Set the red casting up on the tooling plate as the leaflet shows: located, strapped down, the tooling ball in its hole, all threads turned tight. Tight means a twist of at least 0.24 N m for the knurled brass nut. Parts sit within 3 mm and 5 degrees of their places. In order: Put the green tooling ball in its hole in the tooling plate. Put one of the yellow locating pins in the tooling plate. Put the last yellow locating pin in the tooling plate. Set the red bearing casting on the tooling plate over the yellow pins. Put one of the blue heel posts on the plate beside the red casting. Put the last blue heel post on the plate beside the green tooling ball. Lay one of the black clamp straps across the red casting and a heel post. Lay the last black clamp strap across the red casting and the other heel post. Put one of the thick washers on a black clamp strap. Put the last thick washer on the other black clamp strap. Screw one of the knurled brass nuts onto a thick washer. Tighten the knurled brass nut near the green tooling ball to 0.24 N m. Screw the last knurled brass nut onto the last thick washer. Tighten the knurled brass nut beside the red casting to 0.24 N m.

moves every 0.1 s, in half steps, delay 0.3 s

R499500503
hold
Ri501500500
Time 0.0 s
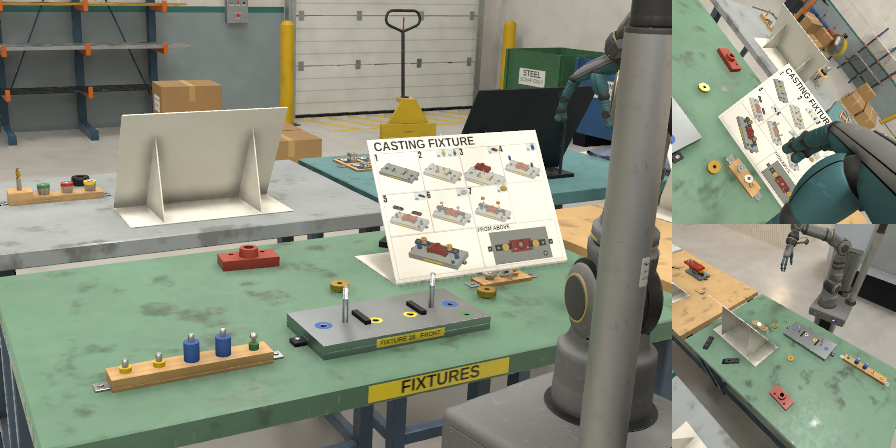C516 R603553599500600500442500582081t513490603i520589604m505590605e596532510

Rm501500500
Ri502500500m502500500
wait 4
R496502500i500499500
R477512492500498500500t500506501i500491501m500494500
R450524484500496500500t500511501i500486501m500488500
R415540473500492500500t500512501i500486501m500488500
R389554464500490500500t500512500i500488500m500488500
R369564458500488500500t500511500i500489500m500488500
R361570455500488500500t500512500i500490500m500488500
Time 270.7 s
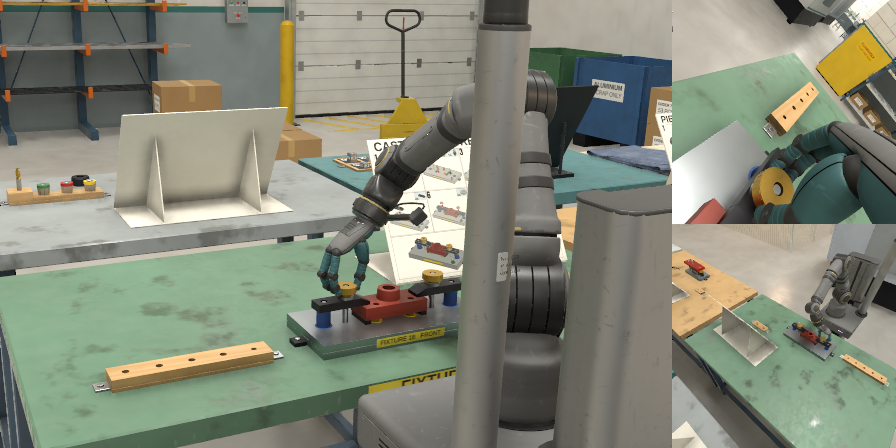C516 R505622580501600500409501458027t512519604i521558605m505559605e561537534

R500498500503638501500t503524492i498489497m500489496e466500389
R500496500503626501500t503527491i498487496m500488495
R498496501503618501500t503528491i498485496m500486495e386540375
R498498501502622499500t504531488i497484495m500485494e346576363
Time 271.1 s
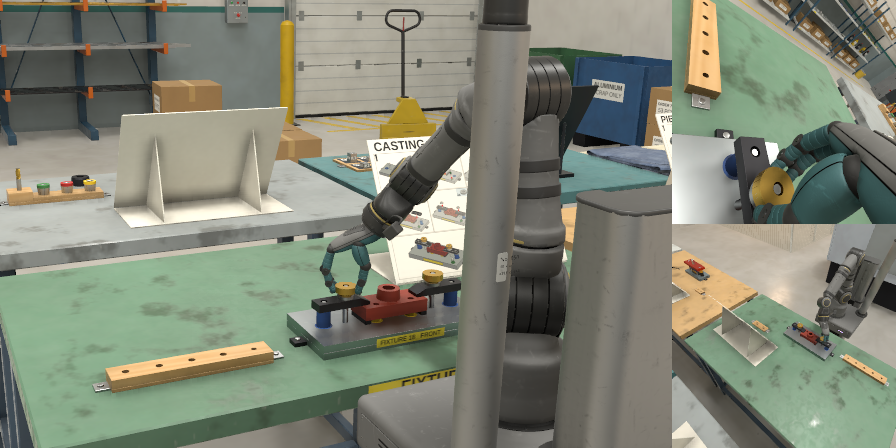C516 R505622580501600499410501543028t513519604i521559605m505559605e559532514

R498500501501630497500t505532488i497483495m500484494e325614368
R501500502501642497500t505530489i497485495m499485494
R501500502501650497500t505528490
R501500502501656497500t505527491i498486496m499486495
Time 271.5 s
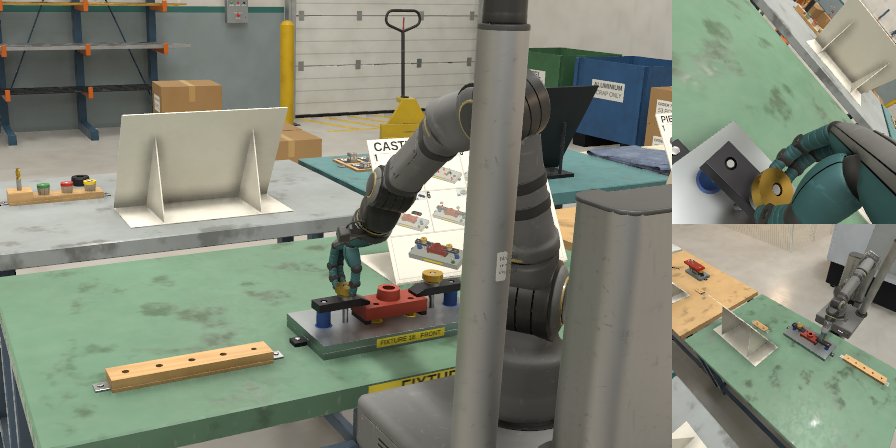C516 R505622580499600499460500592028t512519604i521559605m505560605e545537494

R501500502499656498500t504526491i498487496m500488495
R500502500499658498500e409588582
R500502500498656496500t504525492i498488497m501488496e435544612
R500500500497658497500e456512632
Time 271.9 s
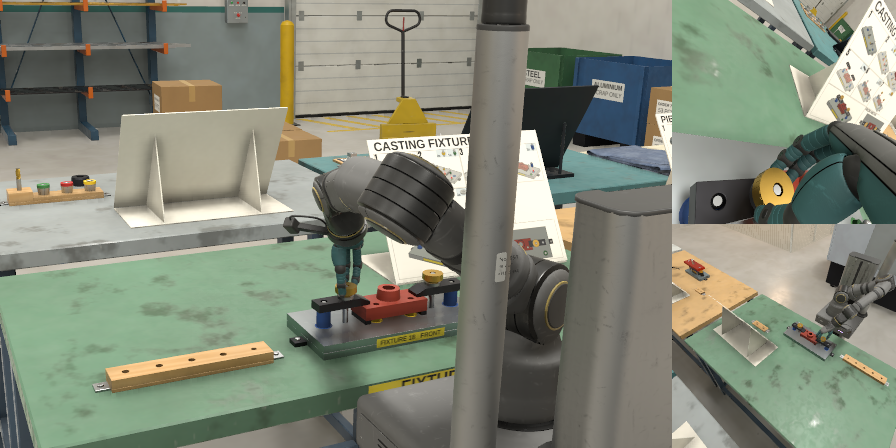C516 R505622580499600500539501592028t512519604i520559605m504559605e517562480

R500500500497656497500t504527490i498486496m500487495e474494644
R500500500497656499500e494478646
R500498500497656499500e512472641
R500498500497656499500t506529490i498485496m500486495e525470626
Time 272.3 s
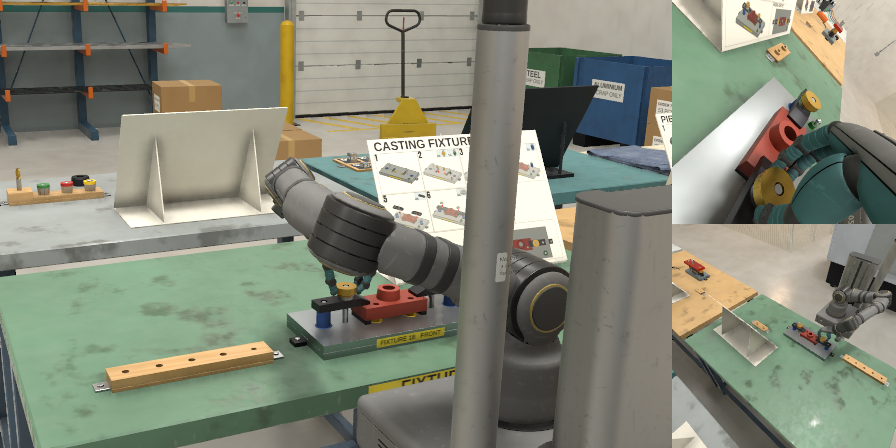C516 R505622580499600501596501528028t512519604i520559605m505559605e505573495

R500498500497652499500t507530489m500485495e529476605
R499496498497612499500t508531488i498484495
R499496498496564502500t510530489i497485495
R497498497t513528490i497486496
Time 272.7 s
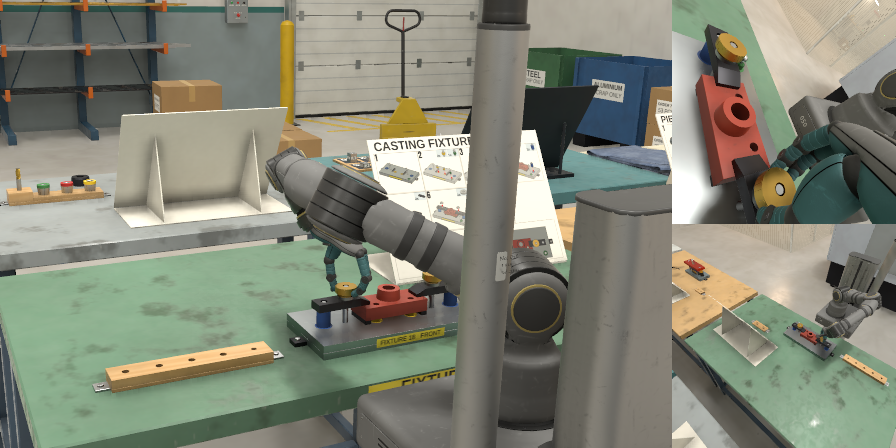C516 R506623581500600501583501444027t510519604i520559605m505560605e505569518

Rt515527491i497487496m500485494
Rt515525492i497488497m500486495
R497496499500502500500t516524492m499487495
Rt516524493i497489497
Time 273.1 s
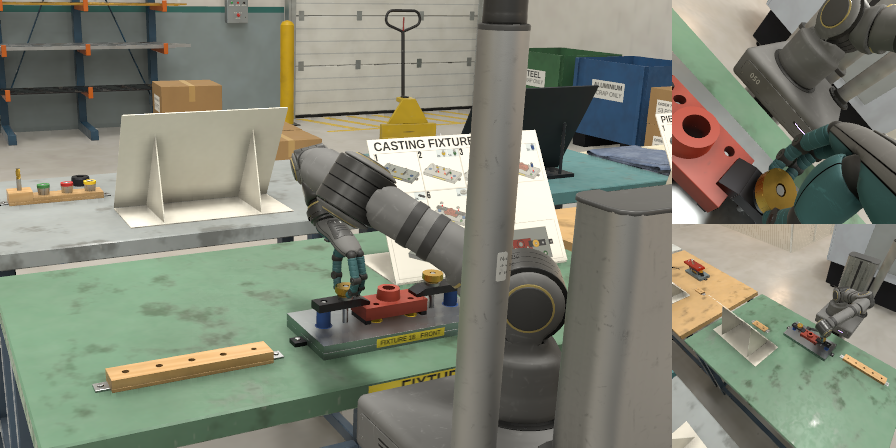C516 R506623581500600500547500412027t505520603i521558605m505560605e507568527

Rt516523493
Rm499488496
R500498500498500501500t509513497i498493498m499493498
R501498502498498501500t500501500i500499500m500499500
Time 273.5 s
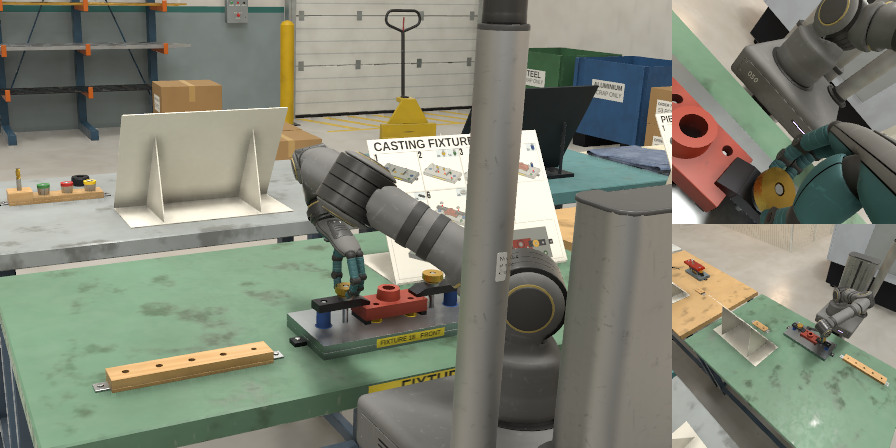C516 R506622580500600500546500411027t507519604i521558605m506560605e507567527

R501498502500494500500t499499500i500501500m500501500
R501496502500492500500t499499500i500501500m500502500
R501498502500492500500t500498500i500502500m500502500
Rt500498500i500502500m500502500
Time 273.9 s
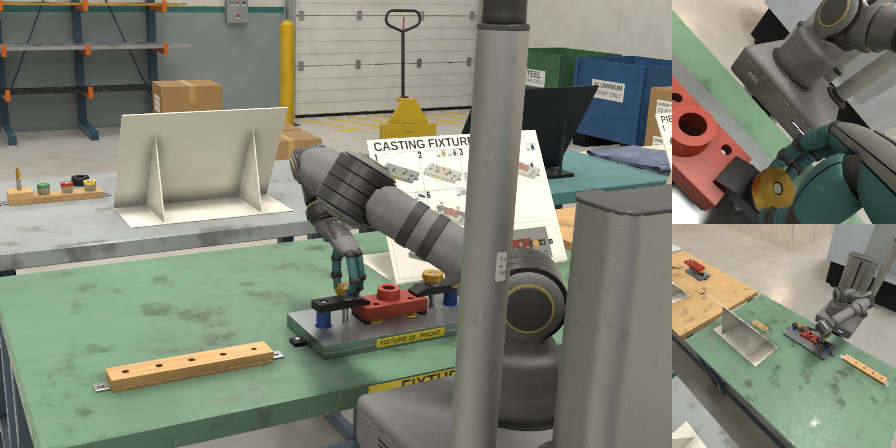C516 R505622580500600500547500412029t508519604i521559605m506560606e507567527

Rt502492500i499507500m500507500
R502498499t504493500
Rt504495501i499504500m500503500
Rt503499501
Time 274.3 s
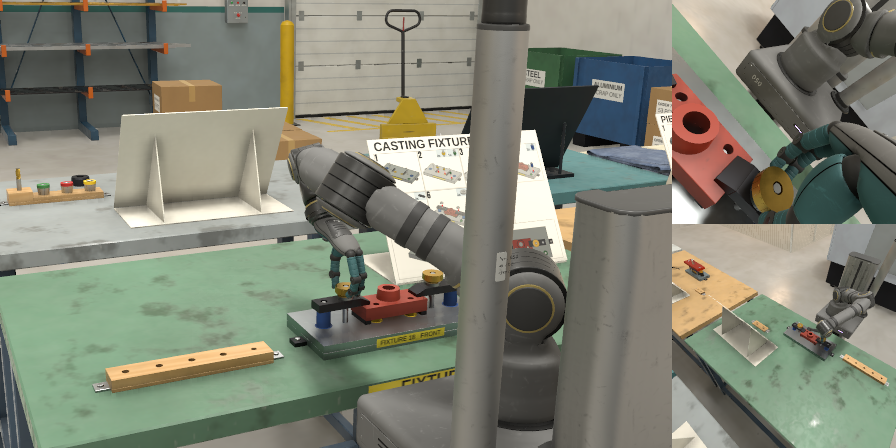C516 R505622580500600500550500414033t507517604i522562606m506563606e507567526

hold
Rt502501500
hold
R503500503
hold
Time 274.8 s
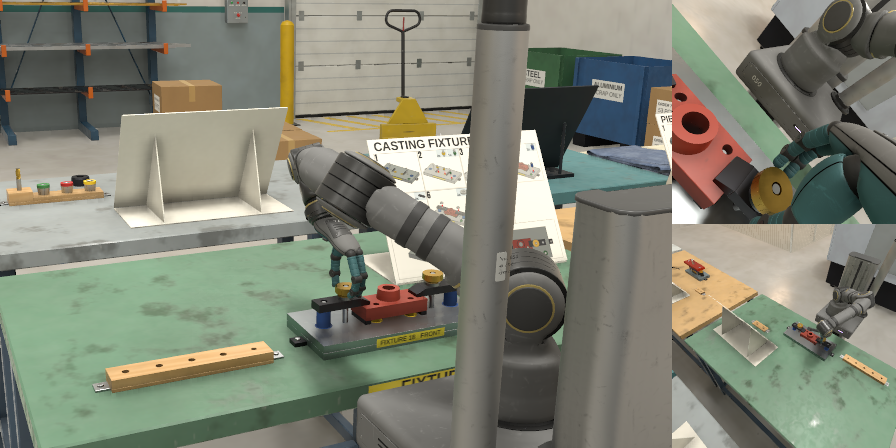C516 R505622580500600500550500414044t512511605i520568606m506568606e507567526

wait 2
R501486502t500498500i500502500m500502500e509486501
R502472499501496502500t500494500i500506500m500505500e514474498
R506450498501474502500e519464488
R508434492500448500500t500496500e517460469
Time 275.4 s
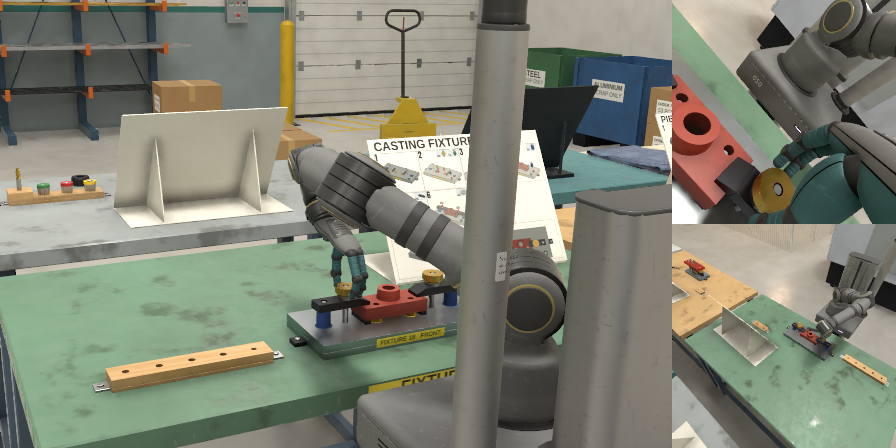C516 R506622580500600500550500414044t513511605i520568606m506568606e507567526

R511420489500412500500e521450443
R515414483500384500500e531438420
R518418481500364500500e549428401
R520426481499358498500e572420393
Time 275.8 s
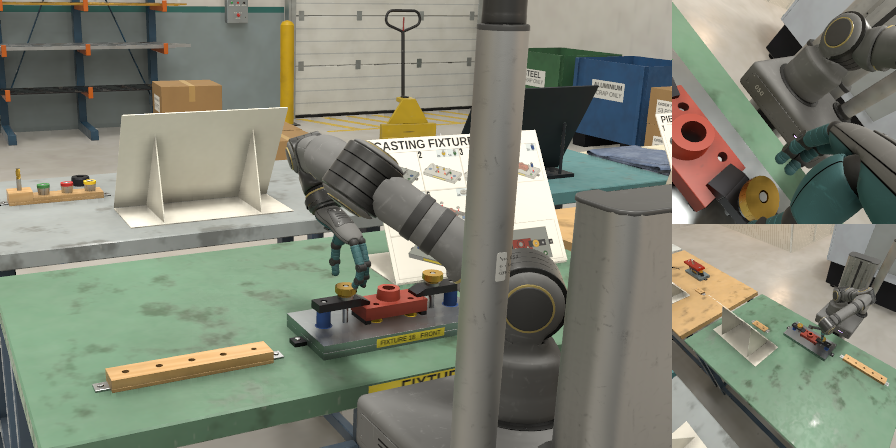C516 R506616580499600500560501420054t512506605i520573606m506572606e510563524

R518442481501362497500e593420402
R515458485501374497500e607426420
R512474488499400498500e598442445
R509486492499430498500e577460467
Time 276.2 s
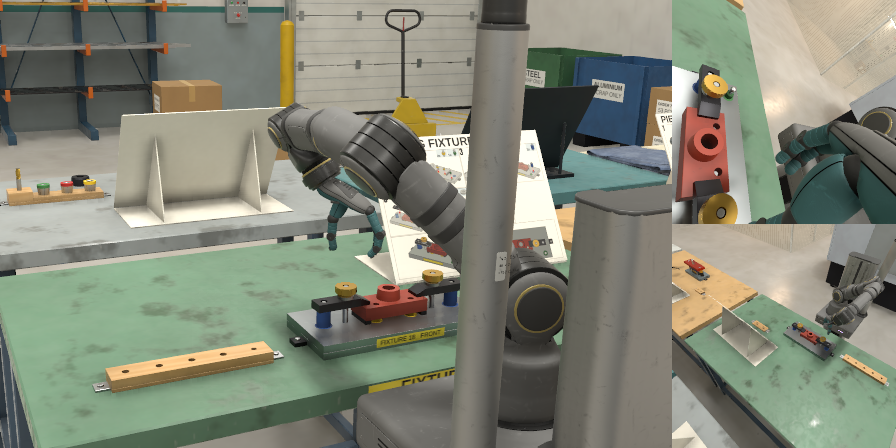C516 R508602577499600500597501477055t512506605i520573606m506573606e517551510

R505494496499460498500e546478485
hold
hold
hold
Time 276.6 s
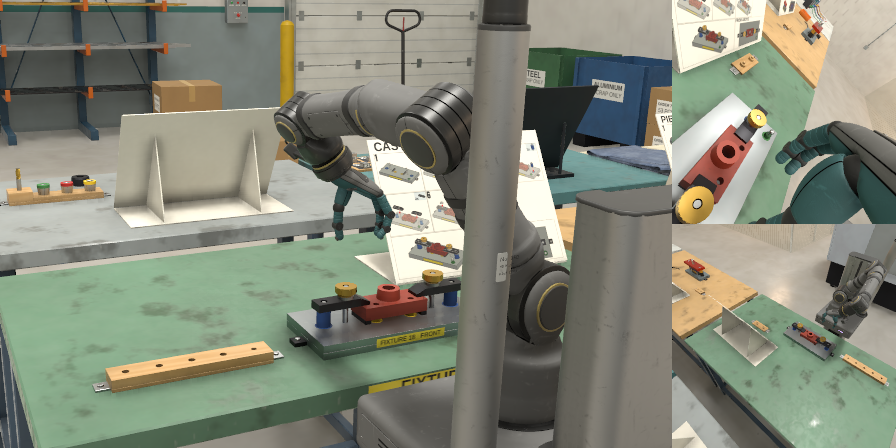C516 R510596574499600500593501537055t512506605i520573606m506573606e533541499

hold
hold
hold
hold
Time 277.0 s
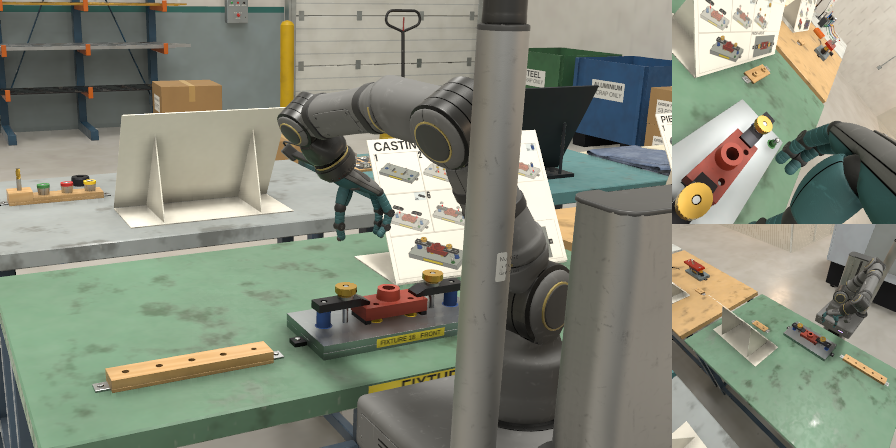C516 R511596574500600500590500544055t512506605i520573606m506573606e535540498

hold
hold
hold
hold
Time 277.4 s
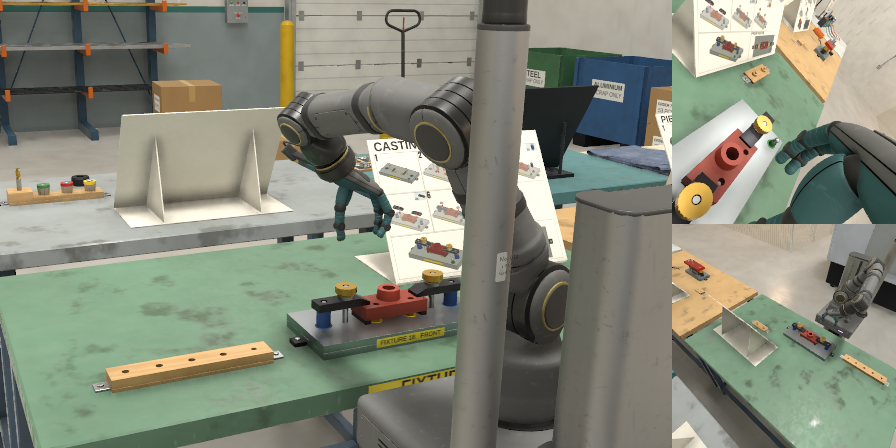C516 R511596574500600500590500544055t512506605i520573606m506573606e535540498

hold
hold
hold
hold
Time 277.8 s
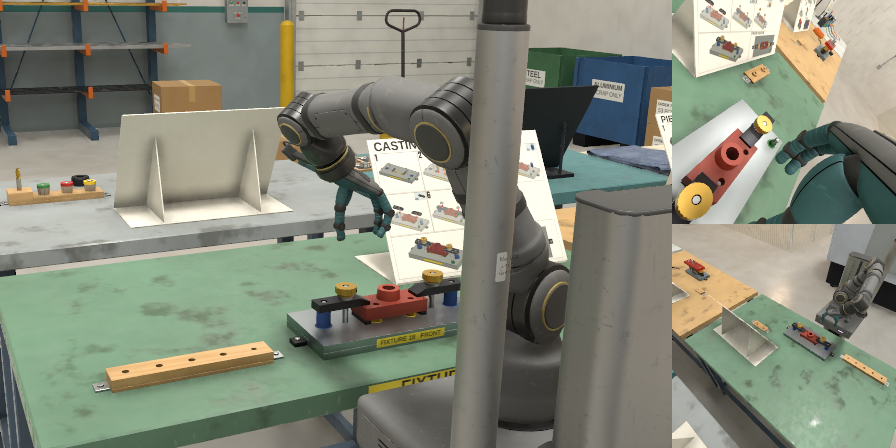C516 R511596574500600500590500544055t512506605i520573606m506573606e535540498

done
